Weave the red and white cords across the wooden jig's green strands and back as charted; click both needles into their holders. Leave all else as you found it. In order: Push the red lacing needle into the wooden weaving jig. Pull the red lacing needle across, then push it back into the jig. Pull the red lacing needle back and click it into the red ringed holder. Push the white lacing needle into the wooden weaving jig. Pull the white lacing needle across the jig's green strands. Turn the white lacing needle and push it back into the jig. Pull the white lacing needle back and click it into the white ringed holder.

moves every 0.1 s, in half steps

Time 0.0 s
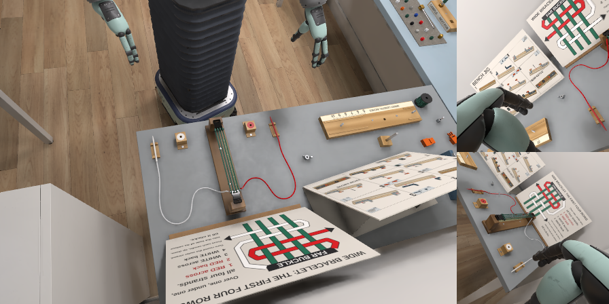C566 R450641383500600500554500416081t513490603i518589604m503590605e407541440 L568635386500600500446500584081t513510603i518411604m503411605e588625465

R501496504 L501496504
Lm500501500
Li498500500m500516499
Li497500500m500537488
Li496500500m501548468
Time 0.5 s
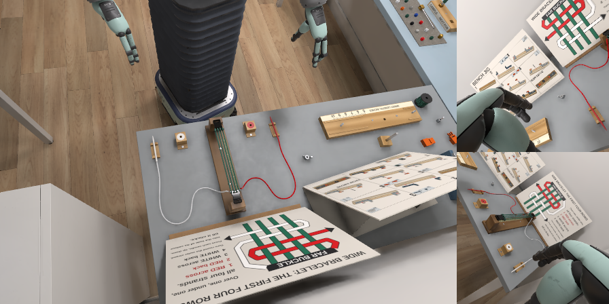C566 R450641383500600500554500416081t513490603i518589604m503590605e407541440 L568635386500600500446500584074t513510603i516411604m503437600e588625465

Li497500500m502537463
Li498500500m501517472
hold
Lm500502494
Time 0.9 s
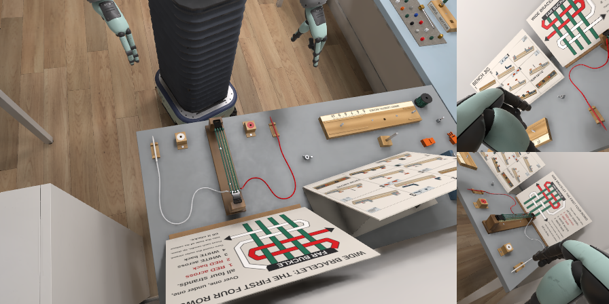C566 R450641383500600500554500416081t513490603i518589604m503590605e407541440 L568635386500600500446500584061t513510603i513411604m505463566e588625465

Lm500500496
Rm500499500
Ri498500500m500484499
Ri496500500m500463488
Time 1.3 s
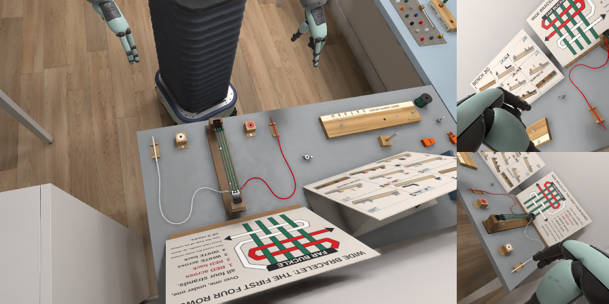C566 R450641383500600500554500416081t513490603i517589604m503581605e407541440 L568635386500600500446500584061t513511603i513411604m505463563e588625465

Ri496500500m501452468
Ri497500500m502463463
Rm502483472
hold
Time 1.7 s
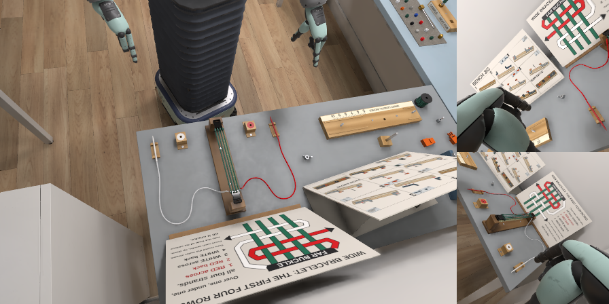C566 R450641383500600500554500416061t513490603i513589604m505537568e407541440 L568635386500600500446500584061t513511603i513411604m505463563e588625465

Rm500498494
Rm500500496
B504498496
B513493487
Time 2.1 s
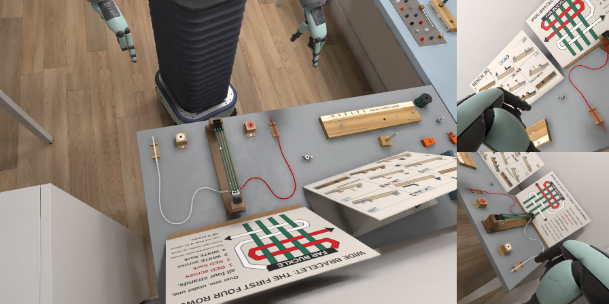C566 R449641383500600500553500415061t513489603i513589604m505537563e407541439 L567635385500600500447500585061t513511603i513411604m505463563e588625463

R499500498m500500499 L499500498 B524486475
B535479464
L498504486 B544473456
B550470450
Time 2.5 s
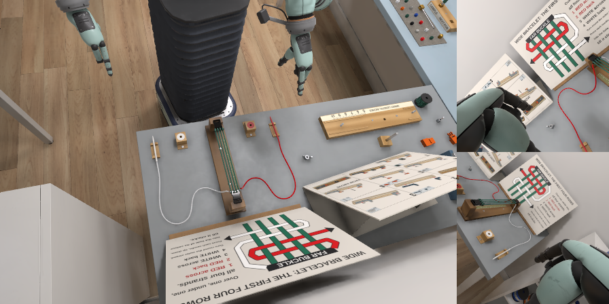C566 R436641369500600500543500410061t513489603i513589604m505537562e401542431 L553635358500600500457500590061t513511603i513411604m505463563e583625437

B551469447
B550469448
B545472453
B538477461
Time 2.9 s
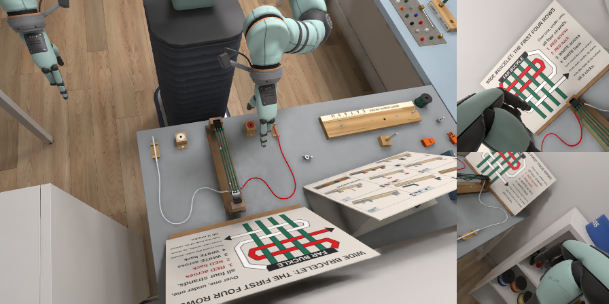C566 R415642354500600501529501404061t513489603i513589604m505537562e391541422 L530636324500600501471499596061t513511603i513411604m505463563e572625399

B528483471
B517490483
hold
hold
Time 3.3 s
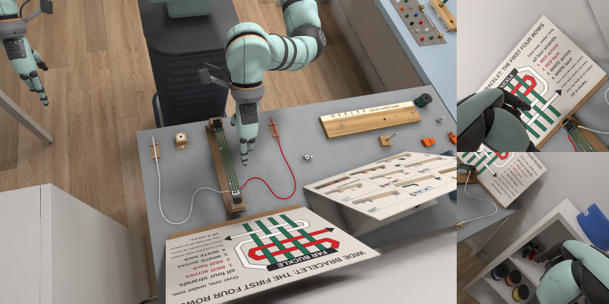C566 R409642350500600500525500403061t513489603i513589604m505537562e386541419 L522635316500600500475500597061t513511603i513411604m505463563e566625385

hold
hold
hold
hold
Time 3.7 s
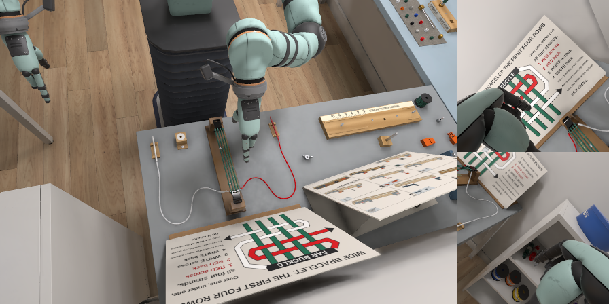C566 R409641351500600500525500403061t513489603i513589604m505537562e386541418 L522635317500600500475500597061t513511603i513411604m505463563e566625385

hold
hold
hold
hold
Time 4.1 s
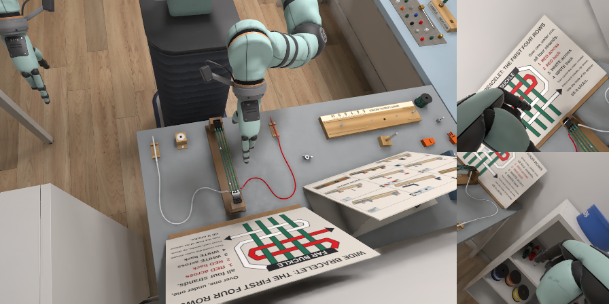C566 R409641351500600500525500403061t513489603i513589604m505537562e386541418 L523635317500600500475500597061t513511603i513411604m505463563e566625385

R501500502 L501502502
R500514500e496518495 L500516500e497520497
R500532500e497536497 L502532499e496544493
R502544499e495552497 L502546499e495560491
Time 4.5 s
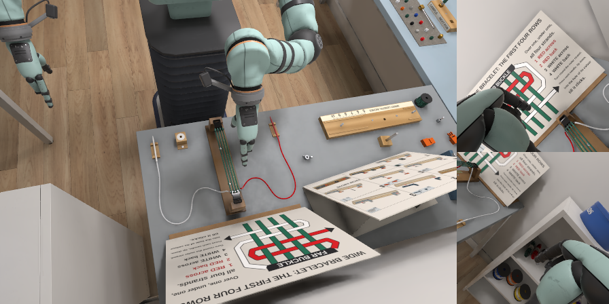C566 R409647351500600500525500403061t513489603i513589604m505537562e385546417 L522641317500600501475500597061t513511603i513411604m505463563e565630385

R503546501501500502500e489556499 L503548501500500500500e495562491
R503544503e488556502 L503544503e495560491
R503542501502500499500e496550495 L501534504e495556489
R503534501502500499500e516534491 L500520506e491550484
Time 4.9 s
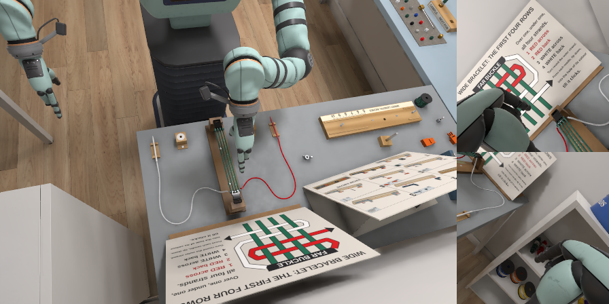C566 R409657350500600502525502403061t513489603i513589604m505537562e383558417 L523651317500600501475499597061t513511603i513411604m505463563e565644383

R503516501e523514493 Le491532486
Re513502496 L501494504
hold
hold
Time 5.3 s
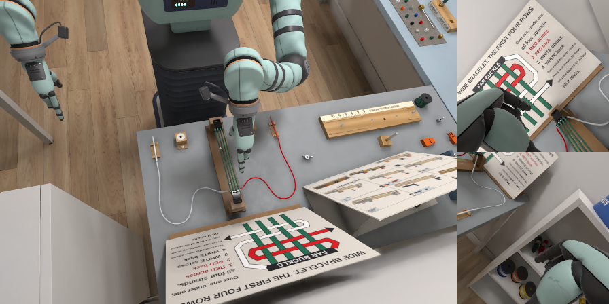C566 R410659350500600502525502403061t513489603i513589604m505537562e387559417 L523651317500600500475500597061t513511603i513411604m505463563e563647381

hold
Rt500502501i500498501 L510504512501512502500t500498501i500502501
Rt500507501i500493501 L522510524501526504500t500493501i500507501
Rt500510498i499489496 L537516537502540506500t500490498i499511496
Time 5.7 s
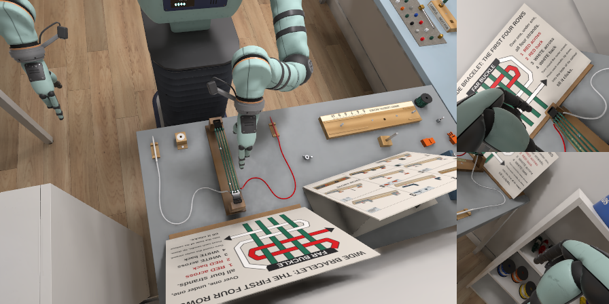C566 R409659350500600502525502403055t513492604i513584606m505537562e386559417 L525652320499600501489499599055t513508604i513416605m505463563e567650383

Rt500512494i500488492 L544520547504552505500t500488494i500512493
Ri500491489 L545522551504556505500i500512487
Ri500491488 L545524551504558507500i500510490
R499498503t497498492i501490493 L545524549504558507500t497502492i501510493e541536550
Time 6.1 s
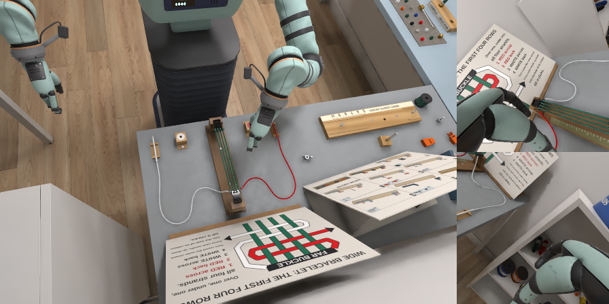C566 R410659350500600502525502403032t513508607i513569593m505537562e386559417 L535658331495600504531497595031t513492607i513432593m505463563e581658394

Ri501490496 L545522549504558507500i501510498e531532547
R501498502t499499487i501491499 L545522549506558506500t498501488i501510500e530524543
Rt499506492i501489500 L545524551506558506500t499494492i501510500e531516539
Rt500511495i500495500 L545524551506558506500t501489495i501505500e530512535
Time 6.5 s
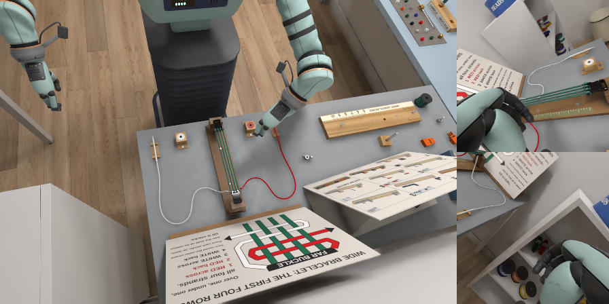C566 R410659350500600502525502403025t513510592i514557592m505537562e386559417 L544663342494599510568497573024t513490593i514444592m505463563e588664404

Rt501512497i501495500 L546524548504558507500t501490497i500504500e528506531
L544524547504558507500t501491499i500502500e527500527
Rt501509499 L541526546506556506500t501490499i500502500e524496524
Rt501506500i499500500 L536532541506548505500t500495500
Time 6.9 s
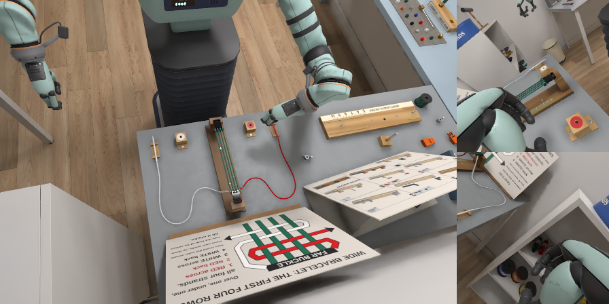C566 R410659350500600502525502403011t514521590i515554591m505537562e386559417 L553669352494599515592499539011t514479591i515446592m505463563e594664410

Rt500500499i501495499m500500499 L532538536503536503500t500499499i501506498m500500499
Rt500498500i500499500m499500500 L527546532501520502500t500502500i500501500
Rt500502500m500500501 L523552526t501497500
Rm500500501 L518556524m500500501e485536532
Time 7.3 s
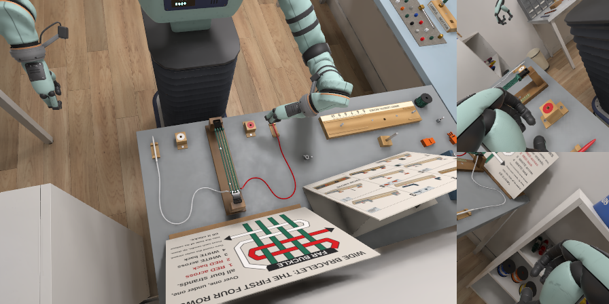C566 R410659350500600502525502403009t514523590i515553591m505537562e386559417 L559680358495599516596501527009t514477591i515447592m505463562e595668418

L517558520502500499500t501495498i501504498m500500499e480536529
Rt501504498i501495498m500500498 L514552517t500499500i500499500m500500501e481530525
Rt501501500i500501500m500500499 L511544515t500499500
Rt500500501 L508530512t500500501
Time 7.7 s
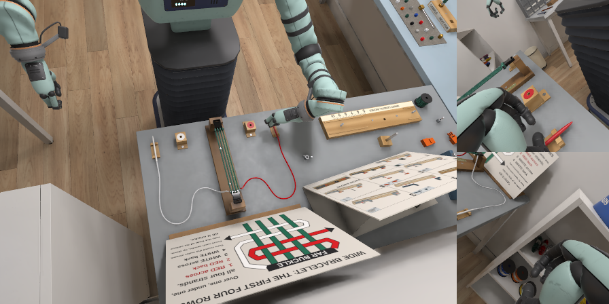C566 R410659350500600502525502403005t515526590i515551591m505537561e386559417 L562692361495598517596500527006t515474590i515447592m505464563e591675424

Rt500499501i499503501m500500501 L504518507
hold
L501500502
hold
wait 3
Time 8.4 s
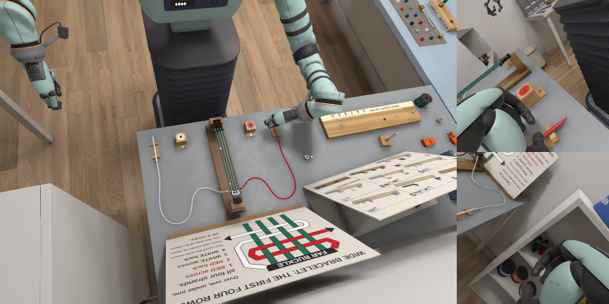C566 R410659350500600502525502403007t515525590i515554591m505536562e386559417 L562694362495598517596500527006t515474591i515446592m505463563e590676425

L501494504
hold
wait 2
R500498500
R500498494e491508492
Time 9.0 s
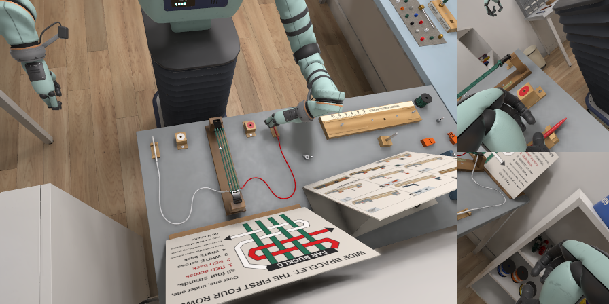C566 R410659350500600502525502403007t515525590i515554591m505536562e386559417 L562693362495598517596500527006t515474591i515446592m505463563e591676425

R503500482496496501500
R504504467492494500500
R508506451488494502500e454548472
R515508439486492502500e445564465
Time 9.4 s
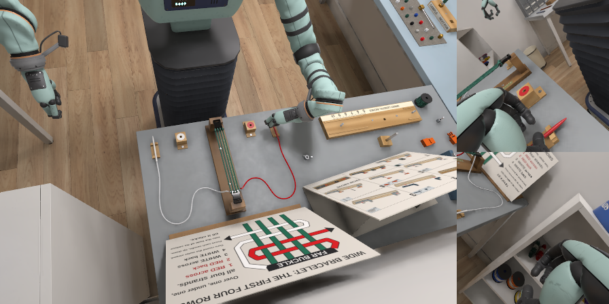C566 R411660342499600497528497404007t515525590i515554591m505536562e380566413 L562693362495598517596500527006t515474591i515446592m505463563e591676425

R522510428486490502500e442580455
R532512421488490502500e445596444
R546514419488488502500e454608433
R559514419490486501500
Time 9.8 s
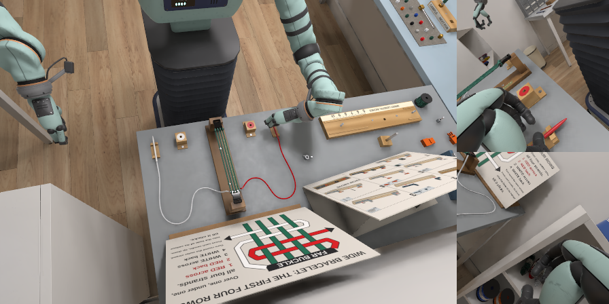C566 R417664325498599488536490407007t515525590i515554591m505536562e368585401 L562693362495598517596500527006t515474591i515446592m505463563e591676425

R574514422494484502500
R589516430498482501500
R605514440503478501500
R617510453504474501500
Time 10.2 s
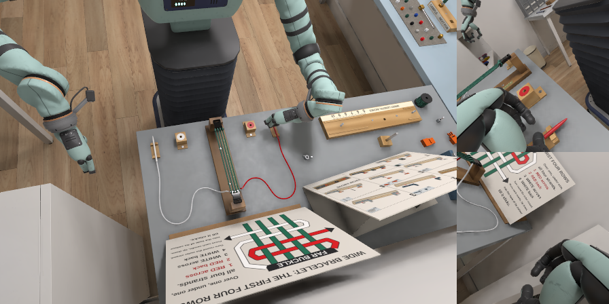C566 R436668309499599488549490413007t515525590i515554591m505536562e369612382 L562693362495598517596500527006t515474591i515446592m505463563e591676425

R625506470506470500500e566600410
R627502484507466502500e578596419
R625498497507464502500e587582429
R618494507509466501500e588564441
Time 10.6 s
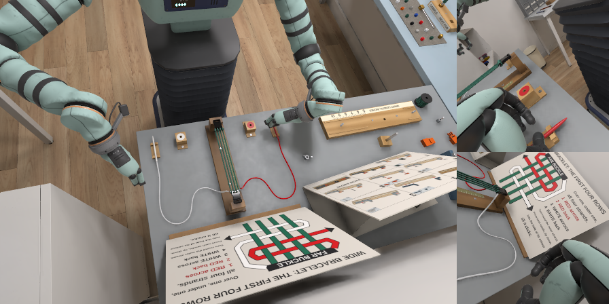C566 R463669305500600494569496427007t515525590i515554591m505536562e385632364 L562693362495598517596500527006t515474591i515446592m505463563e591676425

R605490514507468502500e584550453
R588490519504470501500e575538464
R569490518504476499500e559528475
R547492515502482499500e543518483
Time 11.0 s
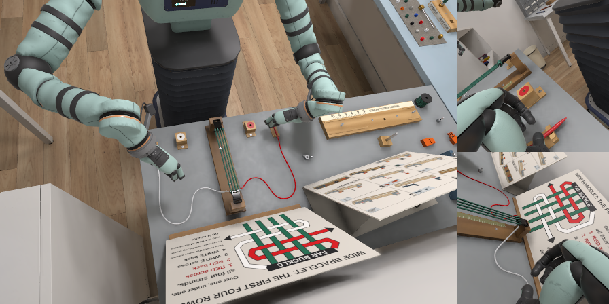C566 R483668308500600499583500444007t515525590i515554591m505536562e401640356 L562693362495598517596500527006t515474591i515446592m505463563e591676425

R524494509502490499500e524510490
R508496504
hold
hold
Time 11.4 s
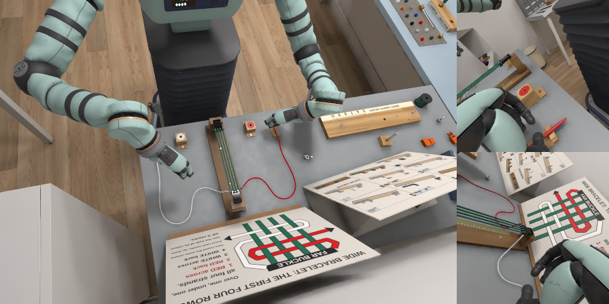C566 R486668309500600500585500448007t515525590i515554591m505536562e404641355 L562693362495598517596500527006t515474591i515446592m505463563e591676425

hold
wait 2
R499494503
hold
R499494503
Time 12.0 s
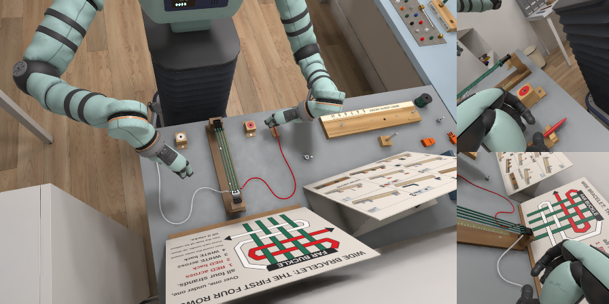C566 R486667309500600500585500448007t515525590i515554591m505536562e404641355 L562693362495598517596500527006t515474591i515446592m505463563e591676425

hold
hold
hold
L500504500
L499510498
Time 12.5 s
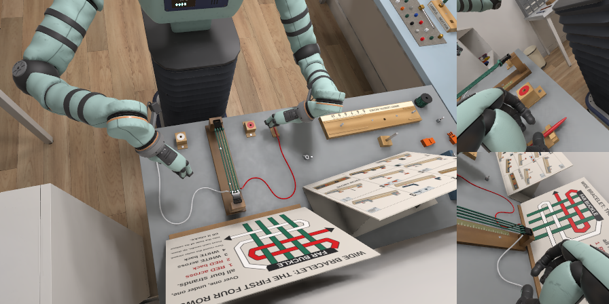C566 R486667309500600500585500448007t515525590i515554591m505536562e404641355 L562694362495598517596500527006t515474591i515446592m505463563e590676425

L499514498
L499514498
L500514500
L501512502
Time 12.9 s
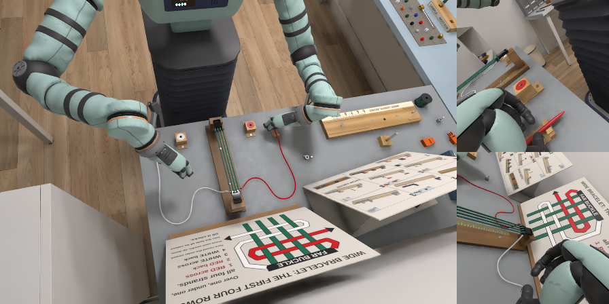C566 R486667309500600500585500448007t515525590i515554591m505536562e404641355 L562698361495598517596500527006t515474591i515446592m505463563e588678426

L501506502
L501502502
hold
hold
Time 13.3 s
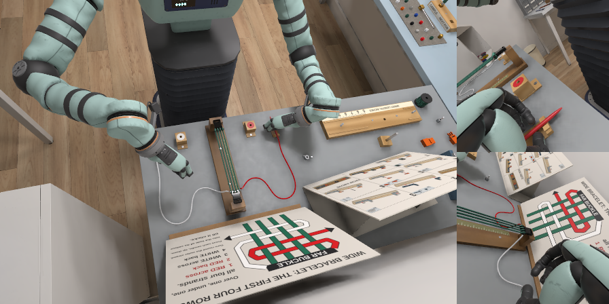C566 R486667309500600500585500448007t515525590i515554591m505536562e404641355 L562699361495598517596500527006t515474591i515446592m505463563e588678426

L498498501
hold
Lt500497500i500503500
Lt500495500i500505500
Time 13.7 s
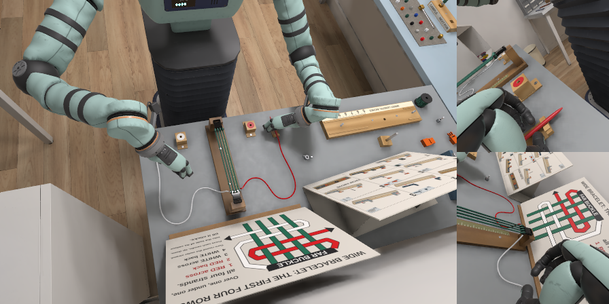C566 R486667309500600500585500448007t515525590i515554591m505536562e404641355 L562699361495598517596500527005t515473591i515448592m505463563e587678426

hold
Li501505500
Lt500498500i501505500
Lt500498500i501505500
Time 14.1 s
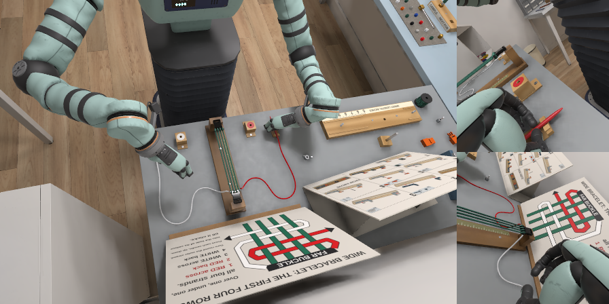C566 R486667309500600500585500448007t515525590i515554591m505536562e404641355 L562699361495598517596500527000t515469591i516453592m505464563e587678426

Lt500497500i501505500
Lt500501499i500501499
Lt500497497i500504497m500500499
Lt501492495i501508494m500500497
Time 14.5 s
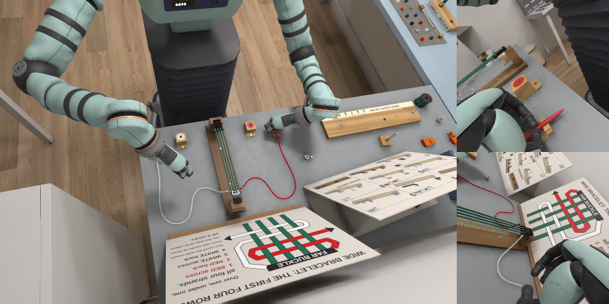C566 R486667309500600500585500448007t515525590i515554591m505536562e404641355 L562699361495598517596500527000t515468590i516456591m505464562e588678426

Lt502489494i502510494
Lm500500497
Lt501490495m500500497
Li502509494
Lt501489494m500500497
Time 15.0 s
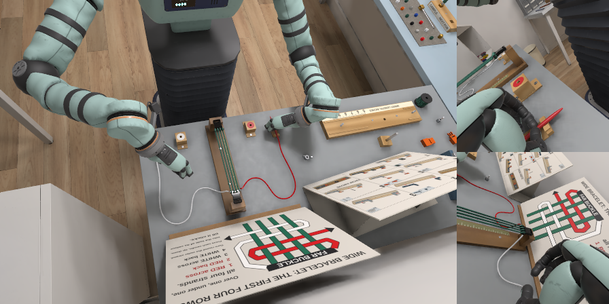C566 R486667309500600500585500448007t515525590i515554591m505536562e404641355 L562699361495598517596500527000t515467590i516456591m505463558e587678426

L501496502
L501488502e496500495
L498476501499498498500m500500498
L493458492497492497500
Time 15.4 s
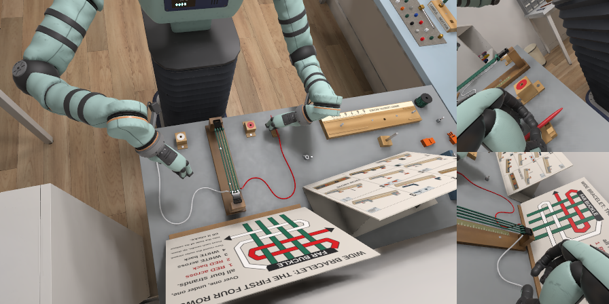C566 R486667309500600500585500448007t515525590i515554591m505536562e404641355 L562696360496599517596499528000t515467590i516456591m505463555e588678425

L490440480493482492500
L482428464490468487500m500499498e501484468
L476422449486456481500e488484455
R499498503 L474434443488450481500e485484450
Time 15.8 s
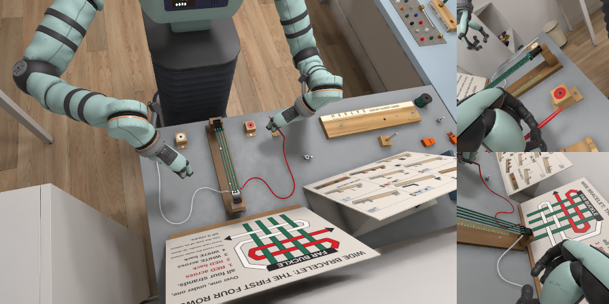C566 R486667309500600500585500448007t515525590i515554591m505536562e404641355 L558681351504600509585492553000t515467590i516456591m505462553e589674419

L475452445494446481500e483482451
L475474447499442484500e477484453
L477490446504438486500e471484455
L478498448507438487500e469482453
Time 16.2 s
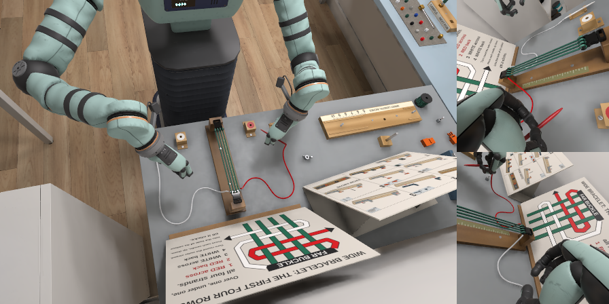C566 R486667309500600500585500448007t515525590i515554591m505536562e404641355 L553676339511598514552482584000t515467590i516456591m505462553e584670408

L478498450507438487500e466480452
L480500450506438486500e461478449
L480502448506438486500
L478500450506438486500
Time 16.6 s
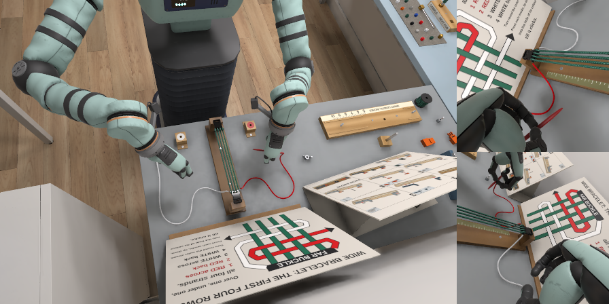C566 R486667309500600500585500448007t515525590i515554591m505536562e404641355 L549677327512596525506474596000t515467590i516456591m505462553e576665397

L479500452506438486500
L476500455505444484500
L472498463507454481500e443454453
L469496476506472477500e458450459
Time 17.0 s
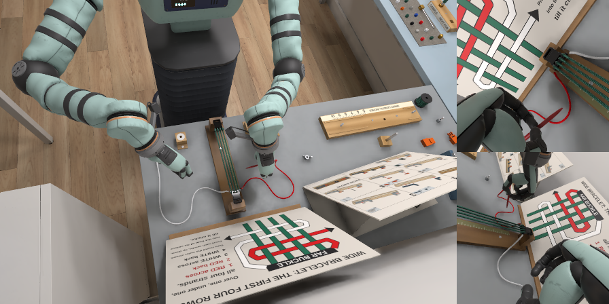C566 R486667309500600500585500448007t515525590i515554591m505536562e403641355 L543677318513593535466471590000t515467590i516456591m505462553e564656386

L469496487505490475500e471454467
L475496495504500480500e480466477
L485494500502500487500e488478487
hold
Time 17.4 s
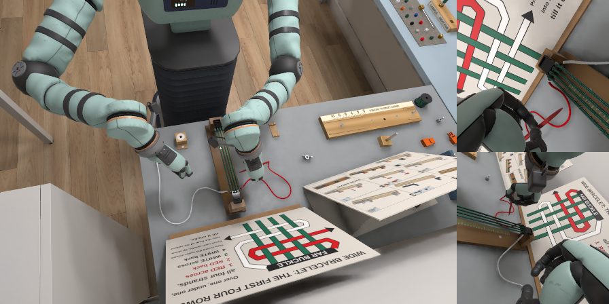C566 R486667309500600500585500448007t515525590i515554591m505536562e403641355 L539676316524590537461474588000t515467590i516456591m505462553e559649381

hold
hold
hold
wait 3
L489496504502500493500e491484492
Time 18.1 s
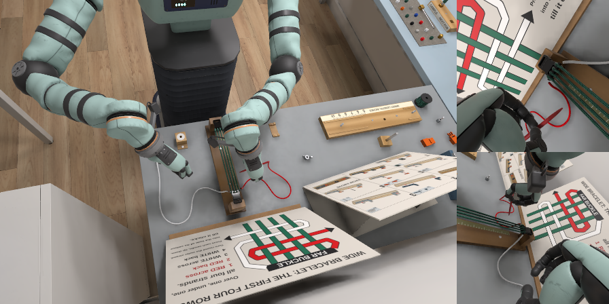C566 R486667309500600500585500448007t515525590i515554591m505536562e403641355 L539676316524590537461474588000t515467590i516456591m505462553e559649381

L476494503502500487500e481472485
L477494501502500487500e479472486
L484496501501500491500e484478488
L492500502502500493500e487482492
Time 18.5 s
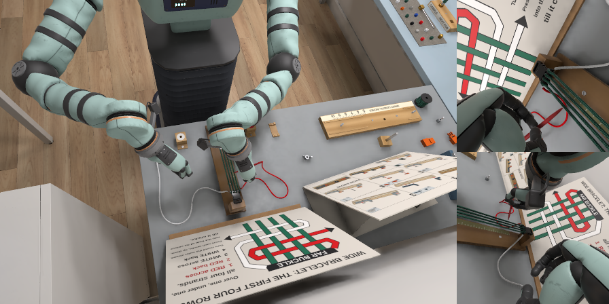C566 R486667309500600500585500448007t515525590i515554591m505536562e403641355 L534676315532586539458476588000t515467590i516456591m505462553e555644378

L499502504501500491500e491484492
L501506504502500493500
L501508504
L497508503e501492497
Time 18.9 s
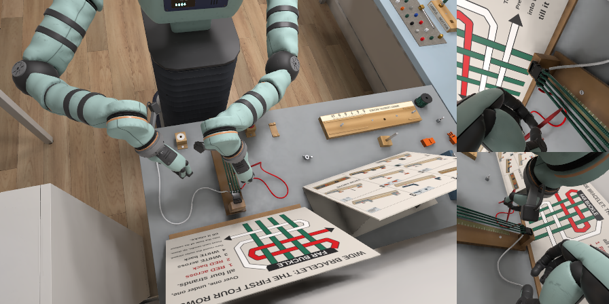C566 R486667309500600500585500448007t515525590i515554591m505536562e403641355 L534678315536584540457476587000t515467590i516456591m505462553e554642377

L495508504e501488496
L494504502499500503500
L492502500
L492502502
